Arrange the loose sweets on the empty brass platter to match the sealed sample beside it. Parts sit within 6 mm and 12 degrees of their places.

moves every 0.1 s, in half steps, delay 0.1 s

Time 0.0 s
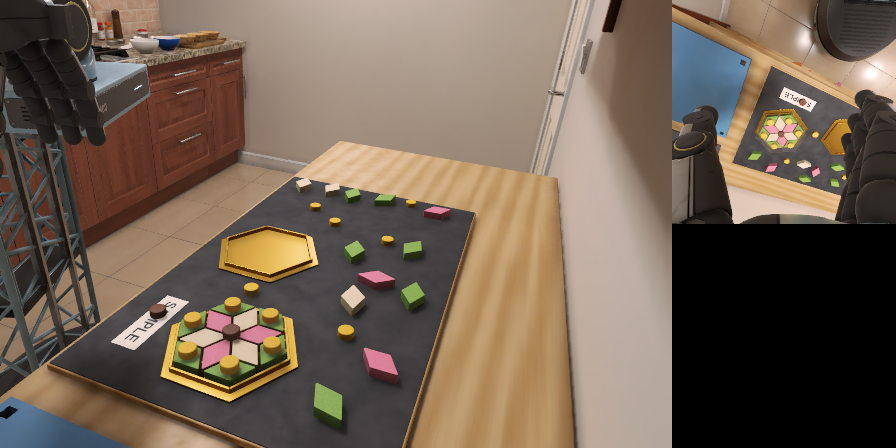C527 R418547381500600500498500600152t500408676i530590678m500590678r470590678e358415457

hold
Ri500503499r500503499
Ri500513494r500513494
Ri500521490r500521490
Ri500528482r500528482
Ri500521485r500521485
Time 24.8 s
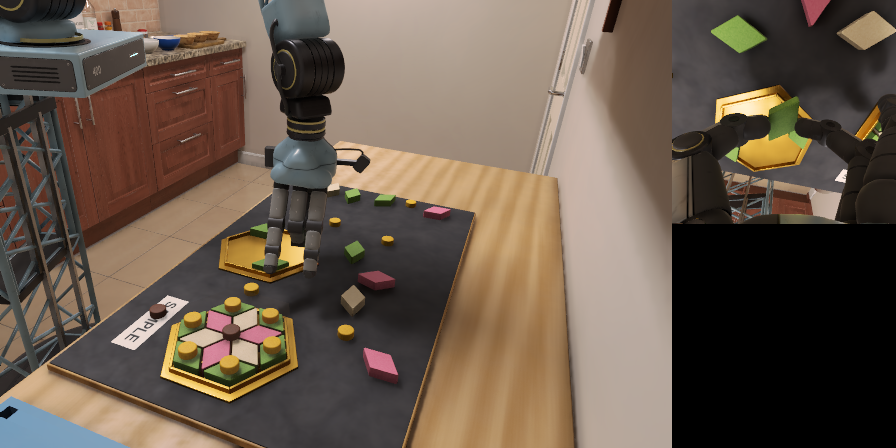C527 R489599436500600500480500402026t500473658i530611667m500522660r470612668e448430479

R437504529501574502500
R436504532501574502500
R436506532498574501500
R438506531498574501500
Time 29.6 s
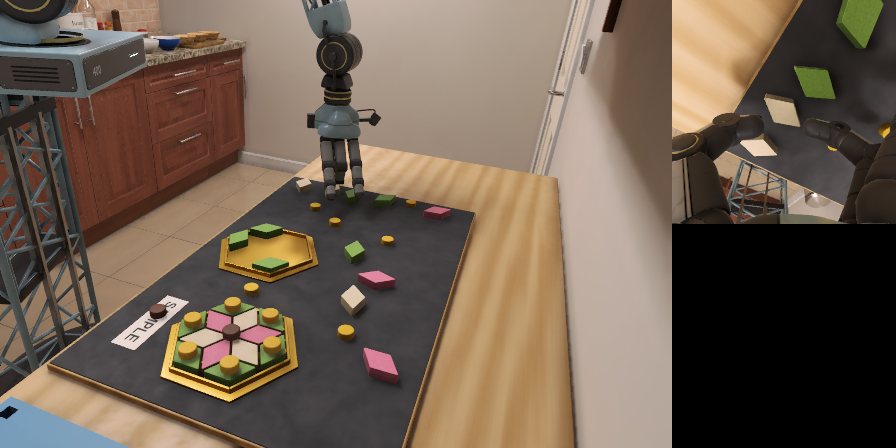C527 R504605518500600500521500402042t500466658i530624657m500531660r470622659e453433529

R497530500
R499522498t500503500m500498500r500503497
R499512498t500506500m500495500
R499506498
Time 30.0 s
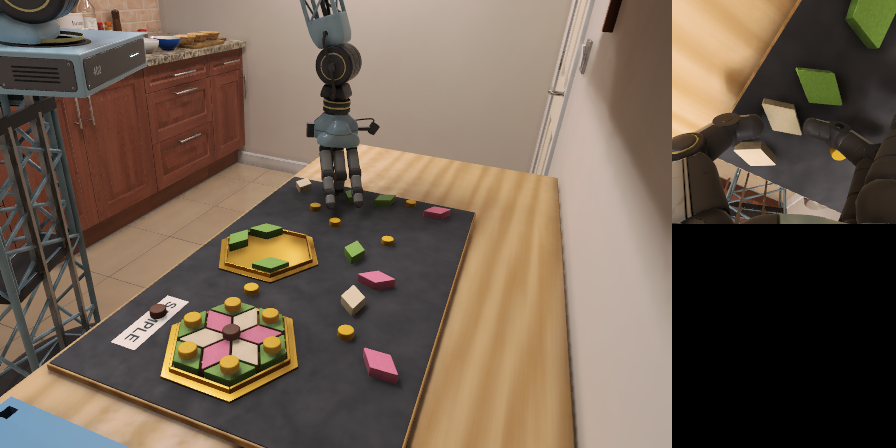C527 R503610518500600500521500402042t500466658i530624657m500531660r470622660e456436529

Rt500505500m500495500r500503497
Rm500495500
Rt500502500m500495500
Rt500498500m500499500
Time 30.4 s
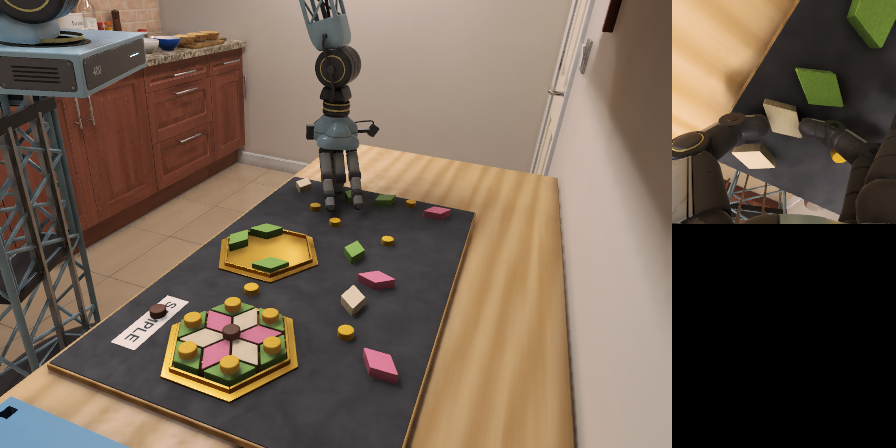C527 R503611518500600500521500402031t500472658i530624657m500526660r470621660e457437528

Rt500499499i500497503m500498499r500501499
Ri500494505r500499500
Rt500502499i500494505m500496498r500498501
Ri500495504m500497499r500499501
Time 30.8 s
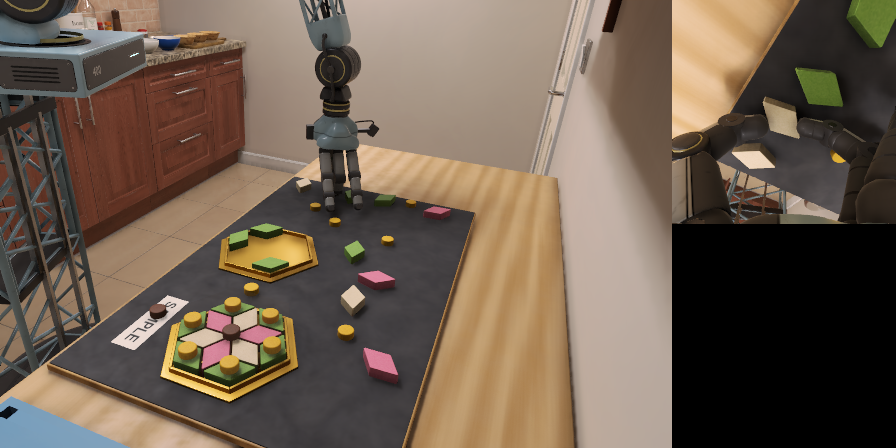C527 R503611518500600500521500402030t500471658i530622659m500524660r470619662e457437528

Ri500495504r500501499
Rt500502500i500495504
R500500500i500495503r500501499
Rm500498500r500498501
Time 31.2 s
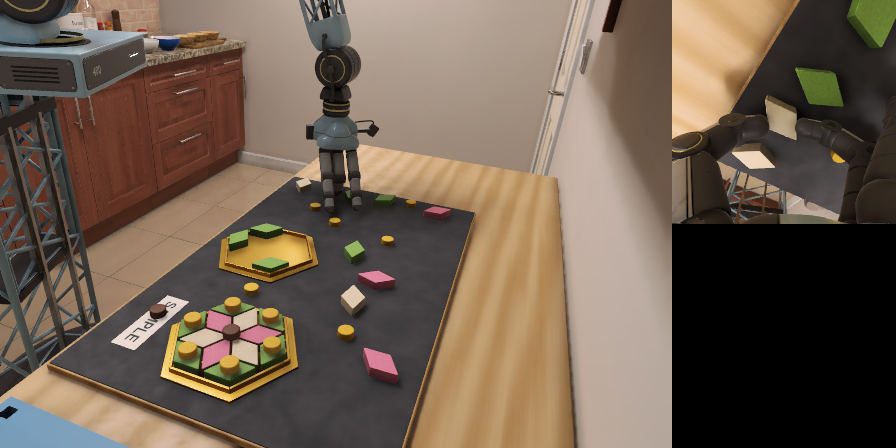C527 R503611518500600500521500402027t500472657i530616664m500522659r470616664e457437528

Rt500502500i500498501m500498500r500496502
Ri500498501r500496502
Rm500497499r500496502
Rt500502499r500498502
R500500500i500499501
R500494500
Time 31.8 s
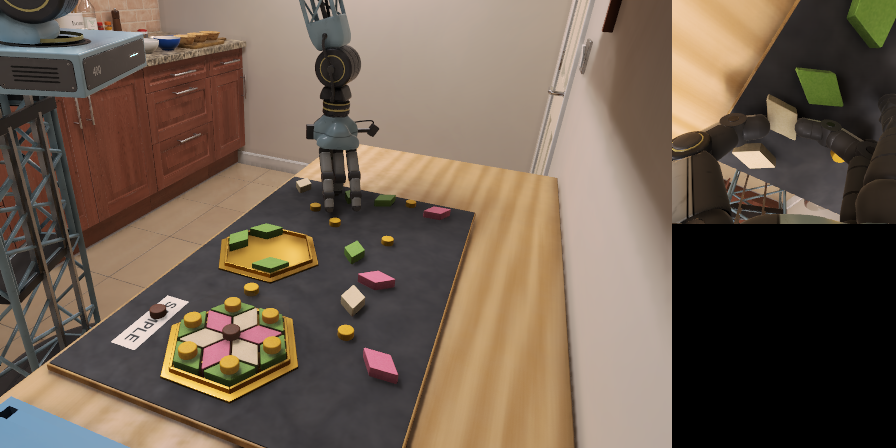C527 R503611518500600500521500402026t500473658i530611667m500522660r470611667e456437528

R500488500
R498474497t500503499
R495464489500502500500
R489462478500506500500
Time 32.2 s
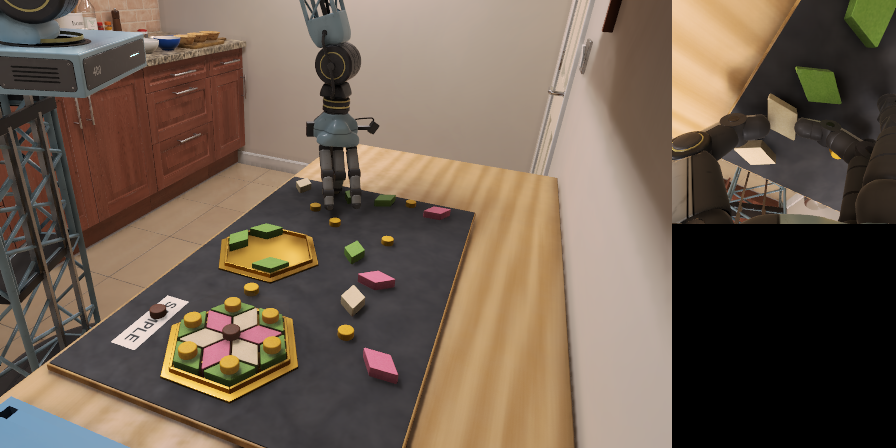C527 R503609518500600500521500402026t500473658i530610668m500522660r470611668e455435528

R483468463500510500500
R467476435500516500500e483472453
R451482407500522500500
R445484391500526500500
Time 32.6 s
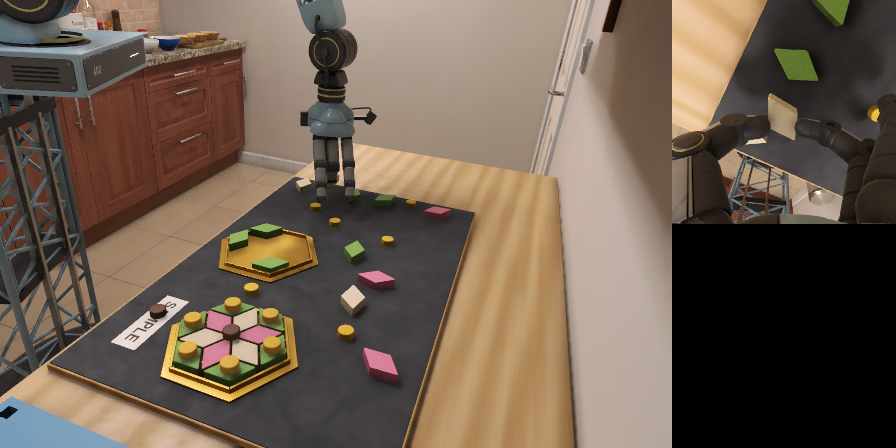C527 R499602510500600500514500401026t500473658i530610668m500522660r470611668e451429524

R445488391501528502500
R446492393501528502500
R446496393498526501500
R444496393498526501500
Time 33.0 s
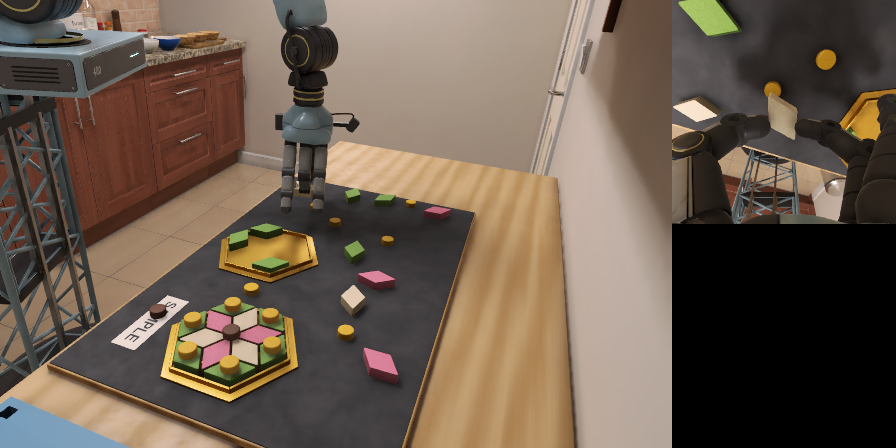C527 R488599488500600501495501400026t500473658i530610668m500522660r470611668e448424508

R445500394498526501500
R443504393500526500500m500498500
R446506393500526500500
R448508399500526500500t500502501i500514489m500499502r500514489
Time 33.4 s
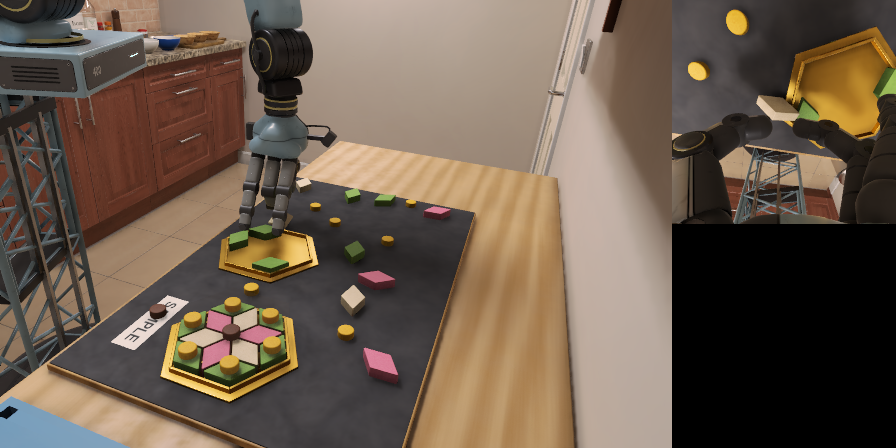C527 R477599465500600500476500403021t500475657i530610668m500519659r470611668e444423492

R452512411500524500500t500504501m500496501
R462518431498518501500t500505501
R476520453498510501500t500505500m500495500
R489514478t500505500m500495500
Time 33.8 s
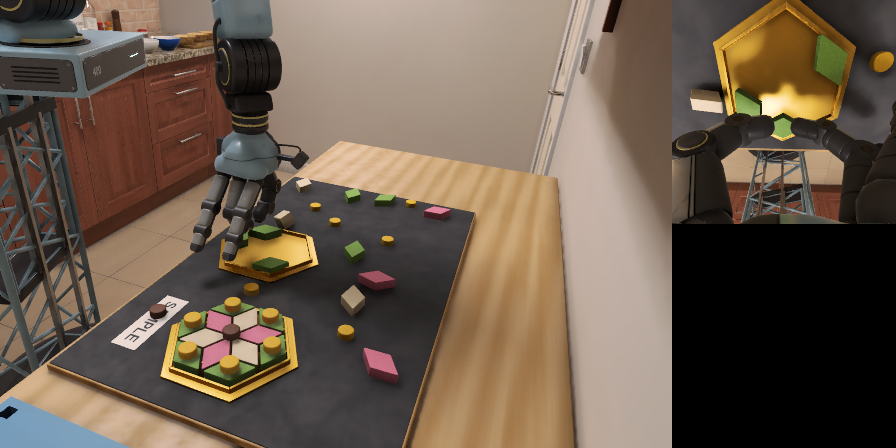C527 R467602447500600500460501408015t500478658i530623658m500517660r470623658e442424477

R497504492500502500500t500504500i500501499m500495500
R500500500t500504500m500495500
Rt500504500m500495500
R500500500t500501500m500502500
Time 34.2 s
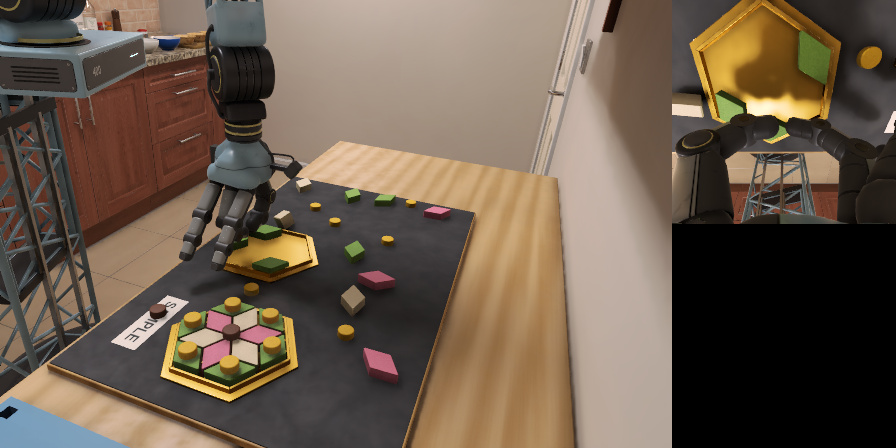C527 R466604444500600500459500409005t500483658i530624657m500511660r470624657e442426473

R504494505500490500500t500496500m500508500
R508486514500476500500t500492499m500512500
R514482529498456501500
R521484542498440501500
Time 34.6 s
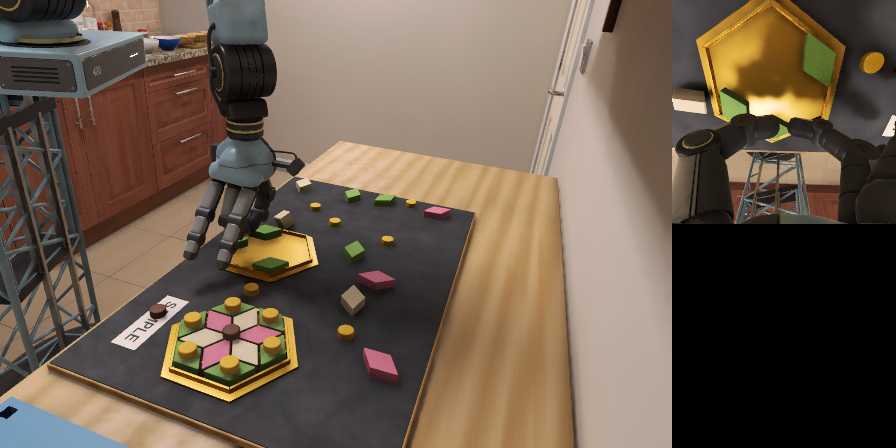C527 R466603445500600500466500406011t500481658i530624657m500516660r470624657e441425474

R524488547500430500500
R524490549500426500500
R523492548500426500500
R524494549501426502500
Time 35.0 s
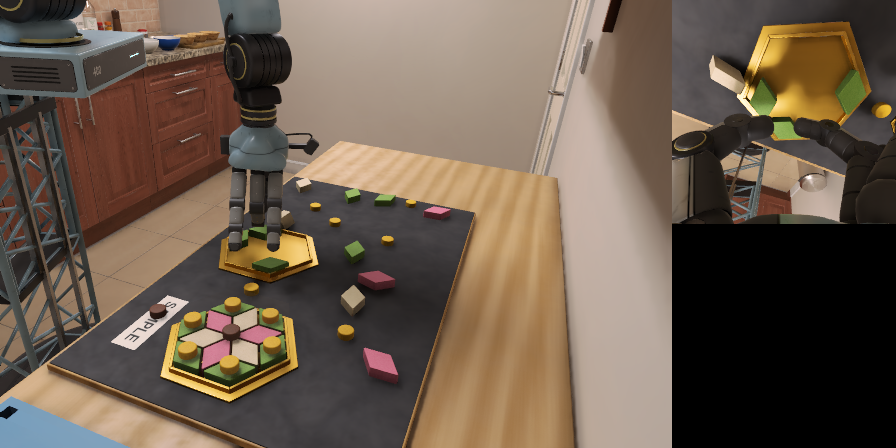C527 R471600454500600499513499401021t500477657i530624657m500521660r470624657e440422479

R524498547501426502500
R526500548503426500500
R524500547502430499500
R522502543502436499500
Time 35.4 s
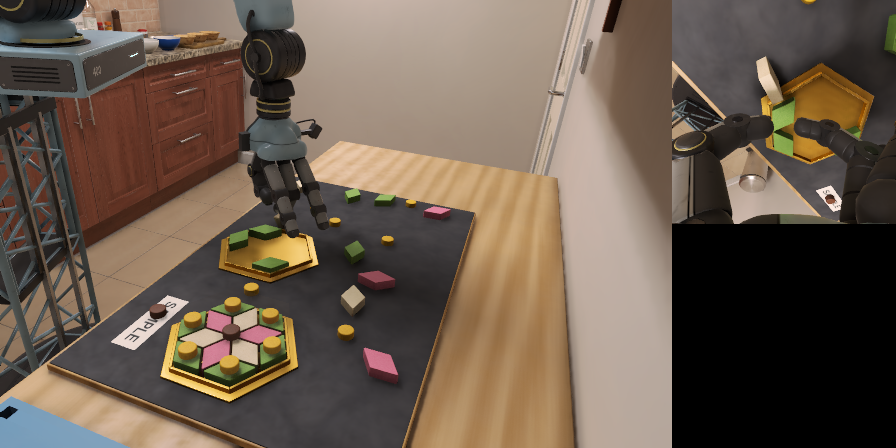C527 R476599464500600500562500422021t500477657i530624657m500521660r470624657e441421482

R518506534500448500500
R512510523500464500500
R507508512500480500500
R501504504
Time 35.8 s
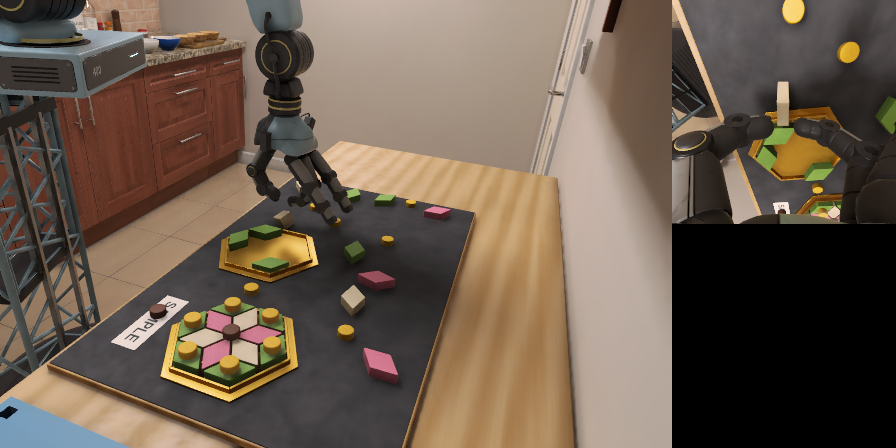C527 R480600471500600500587500451021t500477657i530624657m500521660r470624657e442422483

hold
hold
R500514500
R499528498
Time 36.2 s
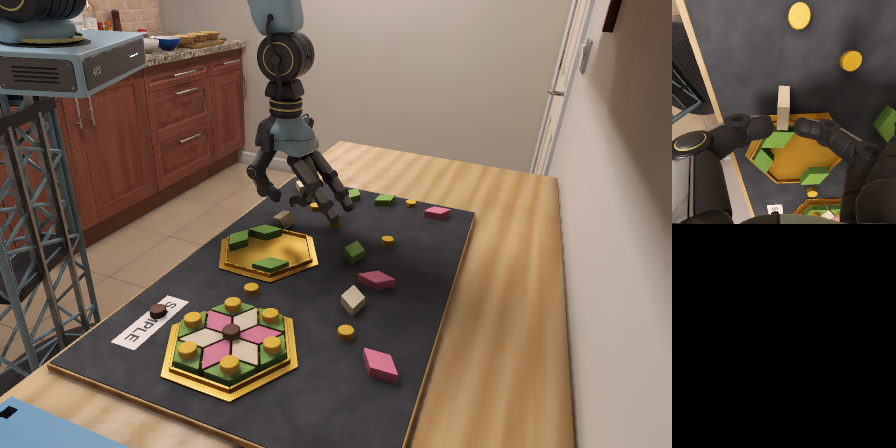C527 R480601472500600500589500454021t500477657i530624657m500521660r470624657e443423483

R499532498
R502522499t500503501m500498500
R500512500t500506501m500495500
R500506500
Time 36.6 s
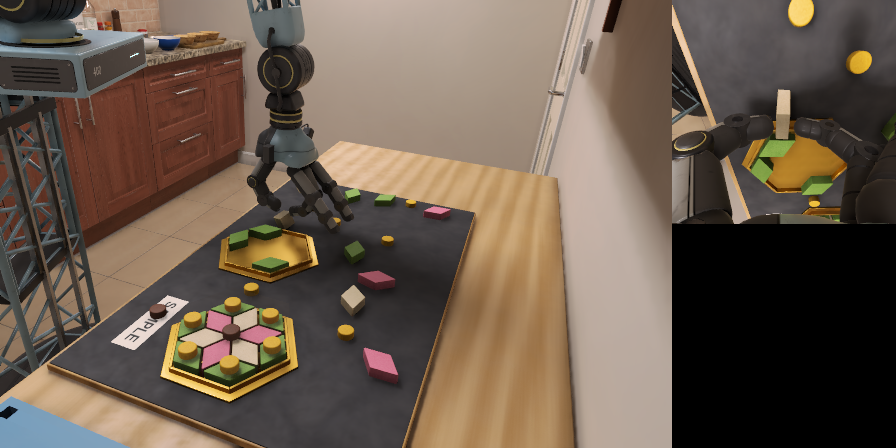C527 R480606472500600500589500454021t500477658i530624657m500521660r470624657e446427482

Rt500505500m500495500
Rt500504500m500495500
Rt500498500m500495500
Rt500499499i500499501m500498499r500499500
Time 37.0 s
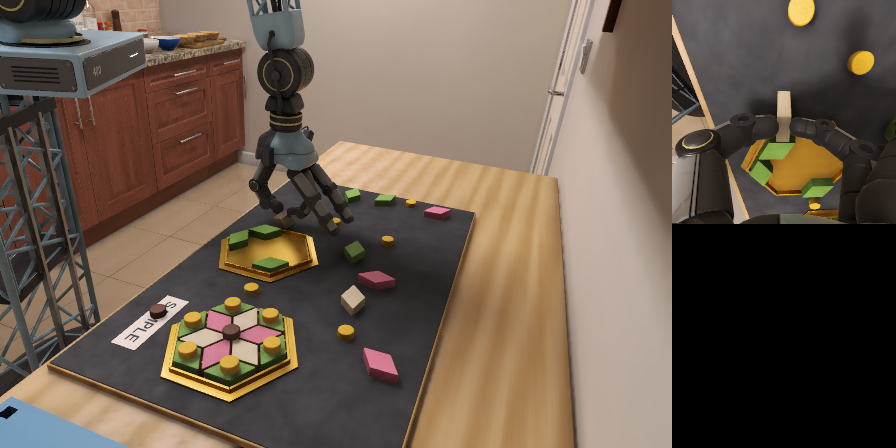C527 R480607472500600500589500454010t500482658i530624657m500516661r470624657e447428482

Rt500500498i500496503m500498498r500496504
Rt500503498i500495504m500497498r500493506
Ri500494505r500493506
Rr500493505
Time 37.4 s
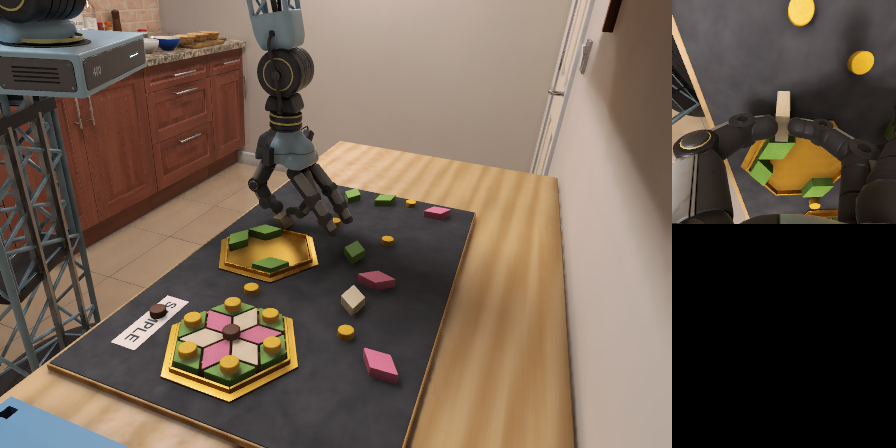C527 R480607472500600500589500454009t500481657i530621659m500514660r470622660e447428482

Ri500496504r500495503
Ri500495504r500495503
Ri500494505r500496503
Ri500494504
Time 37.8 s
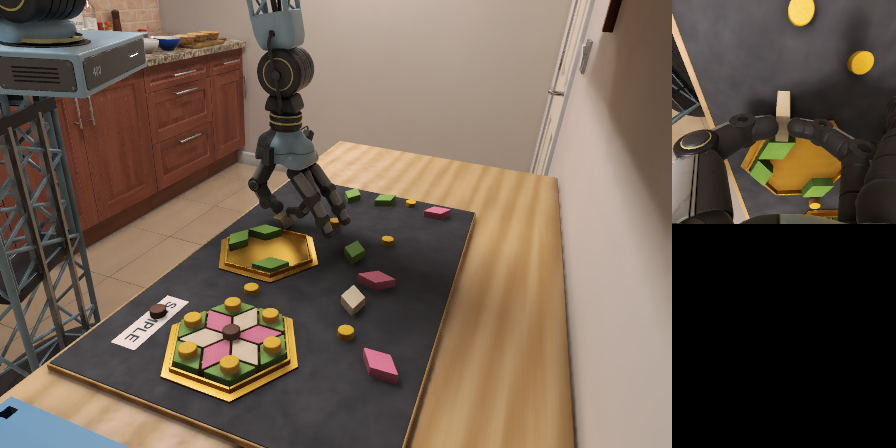C527 R480607472500600500589500454009t500482658i530617663m500514660r470613665e447428482

hold
R500496503
R503492508
R509492516
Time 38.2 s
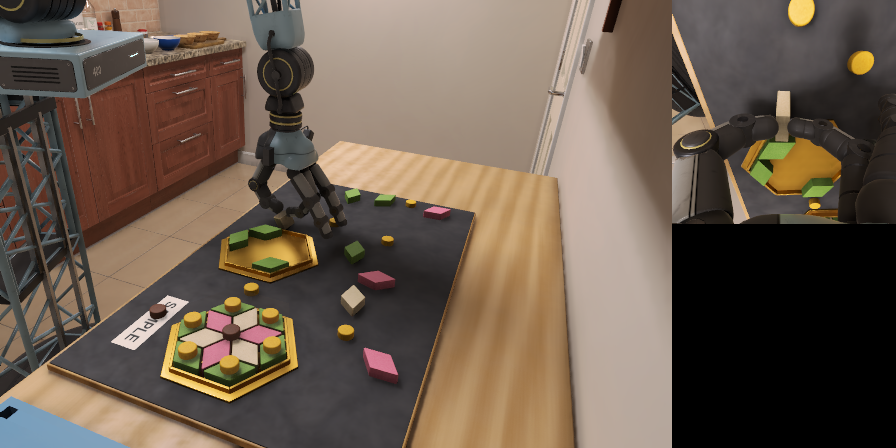C527 R480607472500600500589500454009t500482658i530611667m500514660r470611668e447427482

R511496522
R511502522
R509506516m500498499
R505506506t500501500m500499500
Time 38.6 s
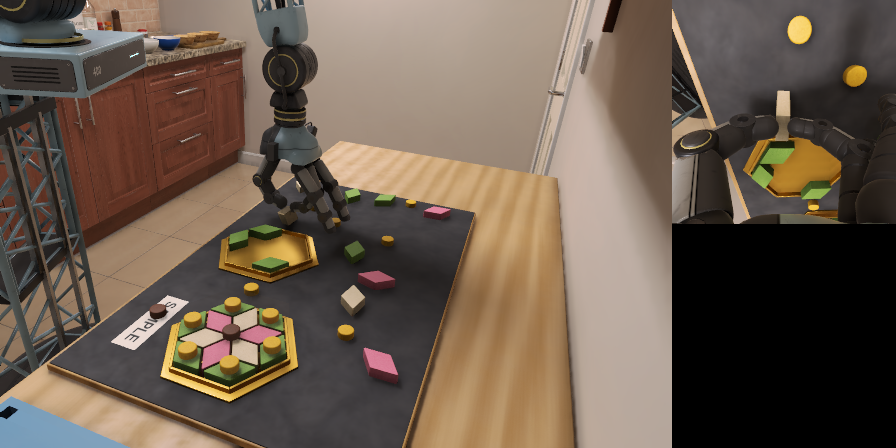C527 R482606476500600500589500454009t500482658i530611667m500514660r470611668e447427485

R501504502t500499500m500501500
hold
Rt500498500m500502500
Rt500497500i500502498m500503500r500502498
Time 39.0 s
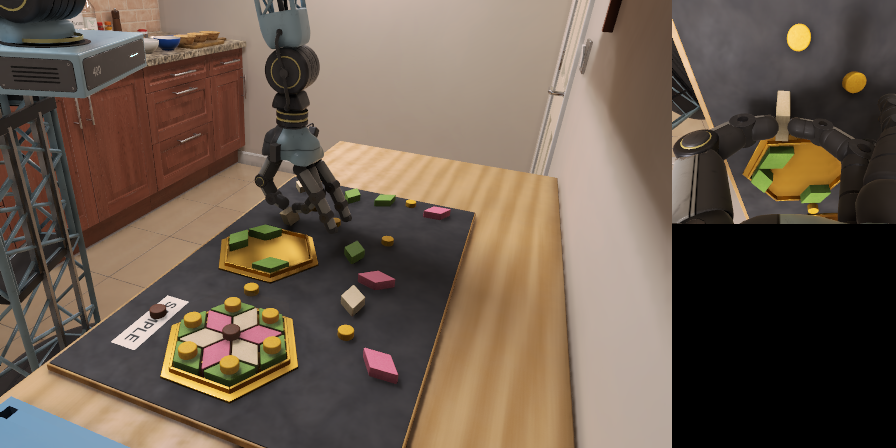C527 R482607477500600500589500454010t500481658i530611667m500514660r470611668e448428486

R498500501t500494500i500508494m500507500r500508494
R492500503t500494500i500510492m500508500r500511492
R488500507r500510493
R484500509i500506495r500507495
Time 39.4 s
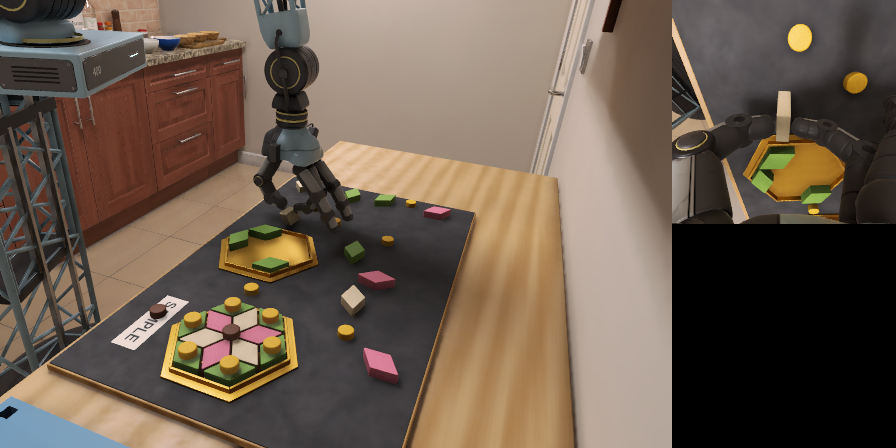C527 R482607477500600500589500454020t500477658i530616663m500520660r470617663e448428486

R484500509r500503497
R486500508i500504497r500502498
R486500508i500502499r500503497
R485498506i500502499
